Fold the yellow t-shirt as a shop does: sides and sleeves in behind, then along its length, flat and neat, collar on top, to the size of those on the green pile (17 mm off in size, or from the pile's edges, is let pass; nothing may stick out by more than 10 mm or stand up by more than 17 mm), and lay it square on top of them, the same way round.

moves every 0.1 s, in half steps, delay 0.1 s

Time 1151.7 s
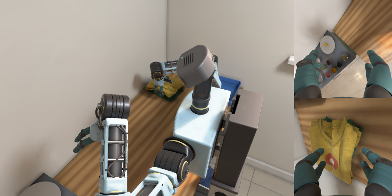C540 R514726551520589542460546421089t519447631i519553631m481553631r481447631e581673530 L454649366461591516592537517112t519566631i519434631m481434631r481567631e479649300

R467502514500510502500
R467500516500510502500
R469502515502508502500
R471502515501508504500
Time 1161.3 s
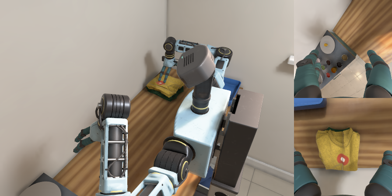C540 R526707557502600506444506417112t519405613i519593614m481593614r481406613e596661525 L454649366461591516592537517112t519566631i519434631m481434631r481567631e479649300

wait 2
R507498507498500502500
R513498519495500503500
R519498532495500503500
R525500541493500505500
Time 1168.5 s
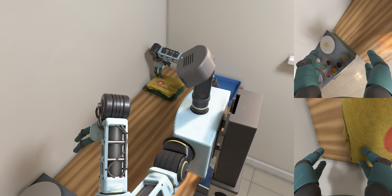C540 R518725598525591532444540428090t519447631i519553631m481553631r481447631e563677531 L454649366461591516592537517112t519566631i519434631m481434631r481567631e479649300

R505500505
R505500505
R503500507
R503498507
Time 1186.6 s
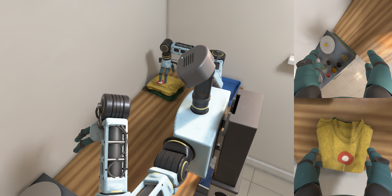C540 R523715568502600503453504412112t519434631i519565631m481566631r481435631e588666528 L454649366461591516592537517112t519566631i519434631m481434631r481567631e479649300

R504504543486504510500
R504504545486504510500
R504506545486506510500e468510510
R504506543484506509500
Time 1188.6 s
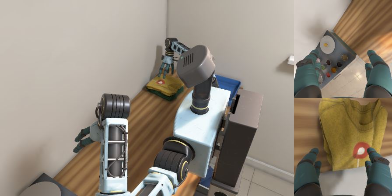C540 R523725586484596475449471419112t519434631i519565631m481566631r481435631e567674532 L454649366461591516592537517112t519566631i519434631m481434631r481567631e479649300

R500516498
hold
hold
hold
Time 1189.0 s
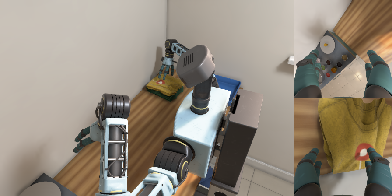C540 R523728586484596476449471419112t519434631i519565631m481566631r481435631e567675532 L454649367461591516592537517112t519566631i519434631m481434631r481567631e479649300

hold
R503500496500502500500
R501502494
R501502492
R501502492
R501502492
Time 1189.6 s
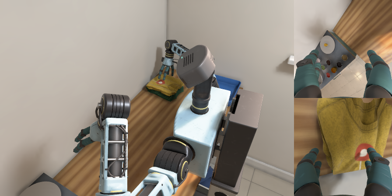C540 R523728586484596476448471420112t519434631i519565631m481566631r481435631e568675531 L454649366461591516592537517112t519566631i519434631m481434631r481567631e479649300

R499502492
R500500490
R500500490
R500500490
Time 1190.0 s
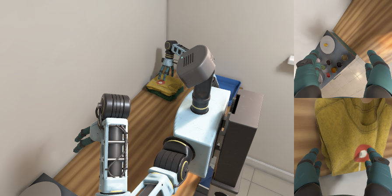C540 R523729585484596476448471420112t519434631i519565631m481566631r481435631e569676531 L454649366461591516592537517112t519566631i519434631m481434631r481567631e479649300

R497500491500502498500
R497500491
R496500491
R497498491
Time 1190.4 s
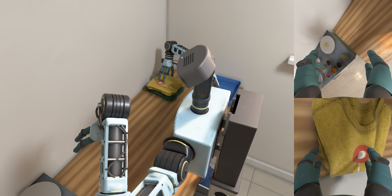C540 R522729583484596476447471420112t519434631i519565631m481566631r481435631e571676531 L454649366461591516592537517112t519566631i519434631m481434631r481567631e479649300

R496498489
R496498489
R496498489
R497498491
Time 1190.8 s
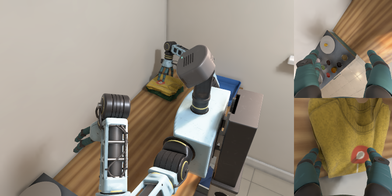C540 R522729582485596476447471420112t519434631i519565631m481566631r481435631e572676531 L454649366461591516592537517112t519566631i519434631m481434631r481567631e479649300

R497498491
R497498491
R496498489
R498498489
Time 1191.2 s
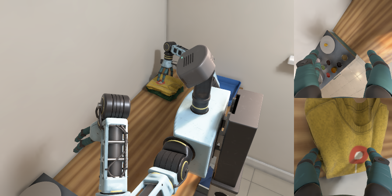C540 R521729581484596476447471420112t519434631i519565631m481566631r481435631e573676531 L454649366461591516592537517112t519566631i519434631m481434631r481567631e479649300

R497498491
R497498491
R497498491
R497498491
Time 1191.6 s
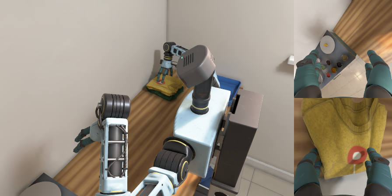C540 R520729580484596476447471420112t519434631i519565631m481566631r481435631e574675531 L454649366461591516592537517112t519566631i519434631m481434631r481567631e479649300

R497498491
R497498491
hold
R499500494
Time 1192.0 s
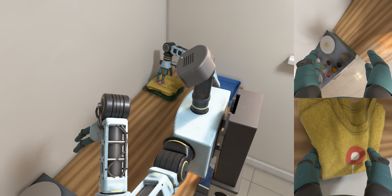C540 R519729578484596476447471420112t519434631i519565631m481566631r481435631e575675531 L454649366461591516592537517112t519566631i519434631m481434631r481567631e479649300

hold
hold
R500498498
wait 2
R502498500
R504498503500498502500
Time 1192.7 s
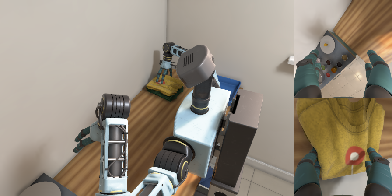C540 R519729578484596476447471420112t519434631i519565631m481566631r481435631e575675531 L454649366461591516592537517112t519566631i519434631m481434631r481567631e479649300

R503498505
R505496507
R505496507
R505496507
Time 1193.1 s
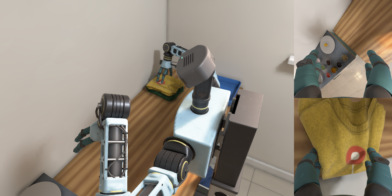C540 R520729579484596476448471420112t519434631i519565631m481566631r481435631e574675531 L454649366461591516592537517112t519566631i519434631m481434631r481567631e479649300

R505498507
R505498507
R505496507
R507496507
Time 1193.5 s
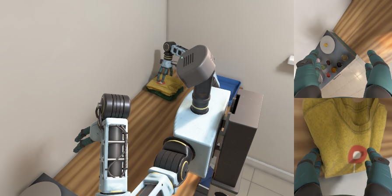C540 R520729581484596475448471420112t519434631i519565631m481566631r481435631e573676531 L454649366461591516592537517112t519566631i519434631m481434631r481567631e479649300

R507496507500500500500
R506496509
R504496509
R504498509
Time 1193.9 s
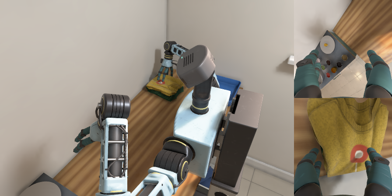C540 R521729582484596475448470420112t519434631i519565631m481566631r481435631e571676531 L454649366461591516592537517112t519566631i519434631m481434631r481567631e479649300

R505498507
R507496507
R507496507
R505496507
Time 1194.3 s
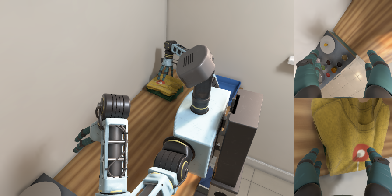C540 R522728584484595475448470420112t519434631i519565631m481566631r481435631e569676531 L454649366461591516592537517112t519566631i519434631m481434631r481567631e479649300

R505498507
R505496507
R505496505
R505496505
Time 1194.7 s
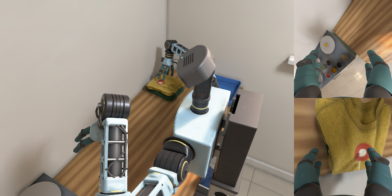C540 R522728585484595475448470420112t519434631i519565631m481566631r481435631e567676531 L454649366461591516592537517112t519566631i519434631m481434631r481567631e479649300

hold
hold
hold
hold
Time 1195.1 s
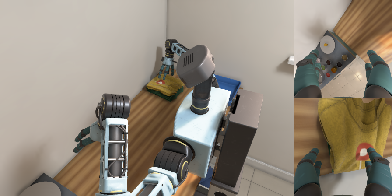C540 R523728586484596475448470420112t519434631i519565631m481566631r481435631e566675531 L454649366461591516592537517112t519566631i519434631m481434631r481567631e479649300

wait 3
R507498495
R516498491
R523498488500502500500
R525498486500504500500
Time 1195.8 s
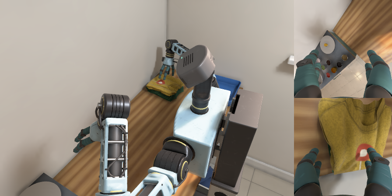C540 R524728586484596475448471420112t519434631i519565631m481566631r481435631e568675531 L454649366461591516592536517112t519566631i519434631m481434631r481567631e479649300

R525500486
R525500484500504500500
R525498484
R525498484500504500500
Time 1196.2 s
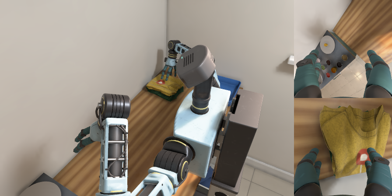C540 R528728584484596476446471421112t519434631i519565631m481566631r481435631e575675531 L454649366461591516592537517112t519566631i519434631m481434631r481567631e479649300

R525498486
R525500484498504500500
R523500484
R523500484500504500500
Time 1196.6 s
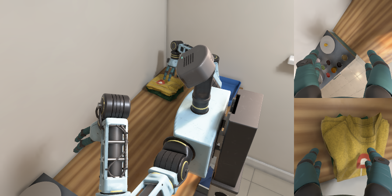C540 R532728581483596476445471422112t519434631i519565631m481566631r481435631e582672530 L454649366461591516592537517112t519566631i519434631m481434631r481567631e479649300

R524500482
R524500480500502500500
R524500480500502502500
R522500480
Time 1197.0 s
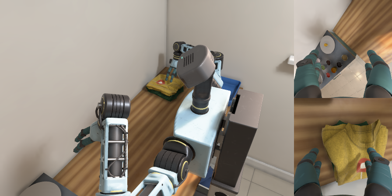C540 R536728579483596477443471423112t519434631i519565631m481566631r481435631e587669528 L454649366461591516592537517112t519566631i519434631m481434631r481567631e479649300

R520500481500504500500
R516500481498504500500
R511500484
R506500487
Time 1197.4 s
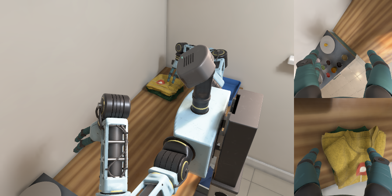C540 R539729576482596477442471424112t519434631i519565631m481566631r481435631e592665527 L454649366461591516592537517112t519566631i519434631m481434631r481567631e479649300

R502500488
R500500490
R498500489
R496500489
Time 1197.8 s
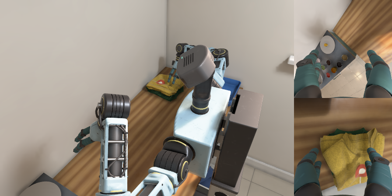C540 R539729574482595476442470424112t519434631i519565631m481566631r481435631e593663526 L454649367461591516592537517112t519566631i519434631m481434631r481567631e479649300

R496498487
R498498487
R498498489
R498498489
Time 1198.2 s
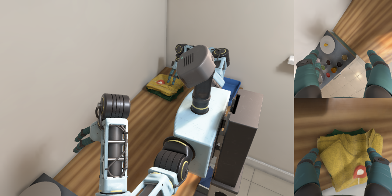C540 R538729572482595476442470424112t519434631i519565631m481566631r481435631e594662526 L454649367461591516592537517112t519566631i519434631m481434631r481567631e479649300

R497498491
R498498489
R496498491
R496498491
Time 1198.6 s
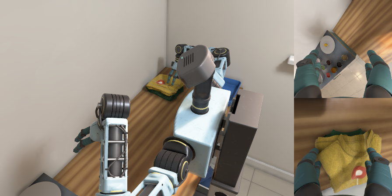C540 R538729571482595476442470424112t519434631i519565631m481566631r481435631e595662525 L454649367461591516592537517112t519566631i519434631m481434631r481567631e479649300

R497498491
R497498491
R497500491
R497500491
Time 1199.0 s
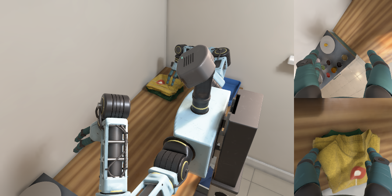C540 R537729570482595476442470424112t519434631i519565631m481566631r481435631e595661525 L454649367461591516592537517112t519566631i519434631m481434631r481567631e479649300

R499498492
R499498492
R499498492
R497498493
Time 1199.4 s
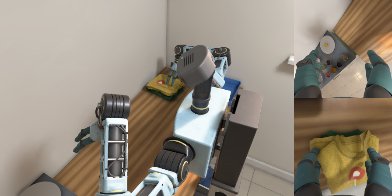C540 R537729569482595476442470424112t519434631i519565631m481566631r481434631e595661525 L454649367461591516592537517112t519566631i519434631m481434631r481567631e479649300

R497498493
hold
hold
R501498496
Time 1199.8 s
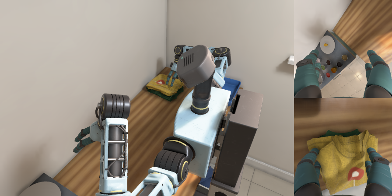C540 R536729568482595476442470424112t519434631i519565631m481566631r481434631e595661525 L454649366461591516592537517112t519566631i519434631m481434631r481567631e479649300

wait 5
R502498500
R504496503
R505496505502502500500
R505494505
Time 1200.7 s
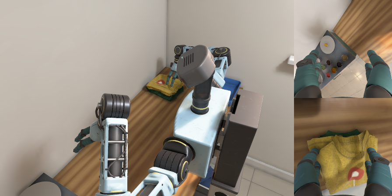C540 R536729568482595476442470424112t519434631i519565631m481566631r481434631e595661525 L454649366461591516592537517112t519566631i519434631m481434631r481567631e479649300

R507494505
R507494505
R507496507
R507496507
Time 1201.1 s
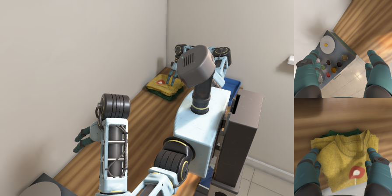C540 R537728570482596477441471425112t519434631i519565631m481566631r481434631e596660525 L454649366461591516592537517112t519566631i519434631m481434631r481567631e479649300

R507496507
R507494507
R507496507
R505496507
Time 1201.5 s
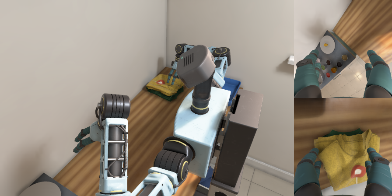C540 R538728571482596477441471425112t519434631i519565631m481566631r481434631e595661525 L454649367461591516592537517112t519566631i519434631m481434631r481567631e479649300

R507496507
R506496509
R507496507
R505496507
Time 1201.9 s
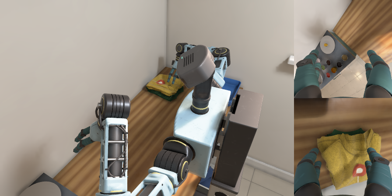C540 R539727573482596477441471425112t519434631i519565631m481566631r481434631e595661525 L454649367461591516592537517112t519566631i519434631m481434631r481567631e479649300

R505496507
R505496507
R507498507
R507498507
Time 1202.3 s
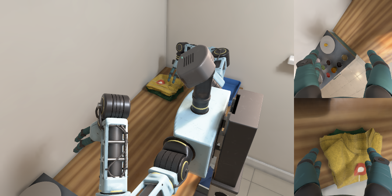C540 R539727574482596477441471425112t519434631i519565631m481566631r481434631e594662526 L454649367461591516592537517112t519566631i519434631m481434631r481567631e479649300

R507498507
R505498505
R504498503
hold
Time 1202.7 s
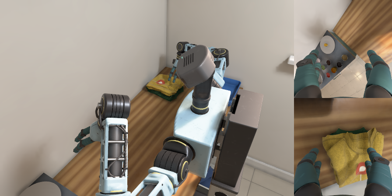C540 R540727576482596477441471425112t519434631i519565631m481566631r481434631e593663526 L454649367461591516592537517112t519566631i519434631m481434631r481567631e479649300

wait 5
R504500501500502502500
R506500501497506504500
R508502503495508503500
R508502501495510505500
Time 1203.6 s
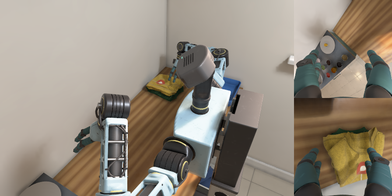C540 R541727576481595477440470426112t519434631i519565631m481566631r481434631e593663526 L454649367461591516592537517112t519566631i519434631m481434631r481567631e479649300

R508504501493512505500
R508504501493512505500
R506506501495510505500
R504506499495510505500
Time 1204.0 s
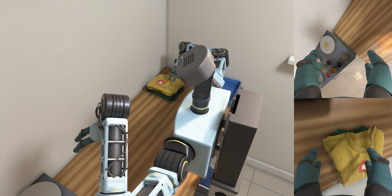C540 R542728577477594475437466431112t519434631i519565631m481566631r481434631e593663526 L454649367461591516592537517112t519566631i519434631m481434631r481567631e479649300

R502506498
R503506496
R503506496
R503506496
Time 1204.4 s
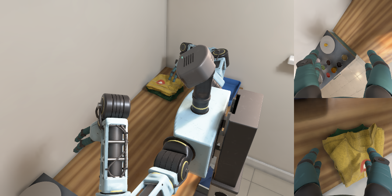C540 R542729577473593474434463434112t519434631i519565631m481566631r481434631e593663526 L454649367461591516592537517112t519566631i519434631m481434631r481567631e479649300

R501506496
R499506496
R499506496
R499506496
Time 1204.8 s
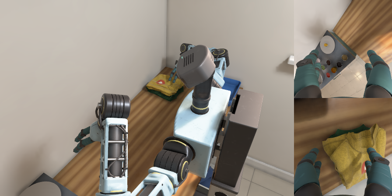C540 R542731577473593474434463434112t519434631i519565631m481566631r481434631e593663526 L454649367461591516592537517112t519566631i519434631m481434631r481567631e479649300

hold
R501502496
hold
hold
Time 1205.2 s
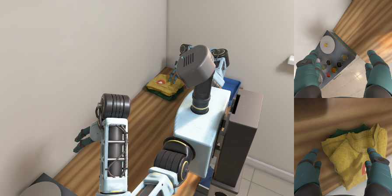C540 R542732576473593474434463434112t519434631i519565631m481566631r481434631e593663526 L454649367461591516592537517112t519566631i519434631m481434631r481567631e479649300

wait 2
R501500496
R499502496
R499504494
R499502494
R499502494
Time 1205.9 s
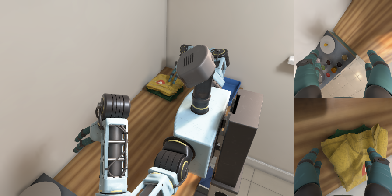C540 R542732576473593474434463434112t519434631i519565631m481566631r481434631e593663526 L454649367461591516592537517112t519566631i519434631m481434631r481567631e479649300

R499500496
R499500496
R497498493
R497496493
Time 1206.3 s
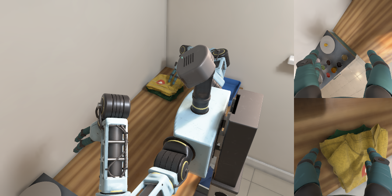C540 R541733575473593474434463434112t519434631i519565631m481566631r481434631e594663526 L454649367461591516592537517112t519566631i519434631m481434631r481567631e479649300

R497494491
hold
R499494494
R499494494
